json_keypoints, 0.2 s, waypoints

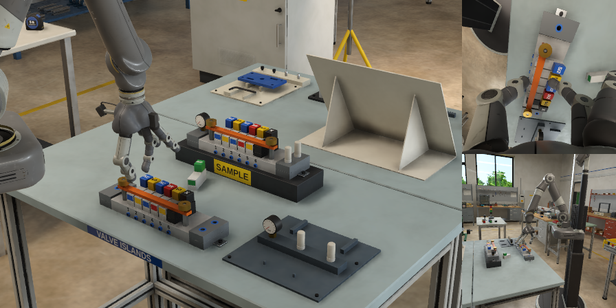R 408 51 134, 1 0 -100, 83 56 1, 36, tips 0 -31 176, 30 124 157, 0 29 179, -30 123 159. Base. Camera -142 -1549 938, 41 81 -42, 89 -46 -2
{"arm": {"points": [407.1, 50.8, 254.0, 384.6, 35.1, 133.9, 431.3, 66.5, 134.2], "thumb": [0.0, -30.9, 176.1], "index": [30.3, 124.4, 157.3], "middle": [0.0, 28.6, 178.6], "ring": [-30.3, 122.6, 158.9]}, "base": [0.0, 0.0, 0.000]}

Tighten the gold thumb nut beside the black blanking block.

{"arm": {"points": [456.6, -69.6, 251.0, 435.0, -88.1, 131.1, 478.3, -52.6, 130.9], "thumb": [0.0, -30.5, 176.0], "index": [30.3, 124.6, 157.2], "middle": [0.0, 28.8, 178.5], "ring": [-30.3, 124.5, 157.1]}}
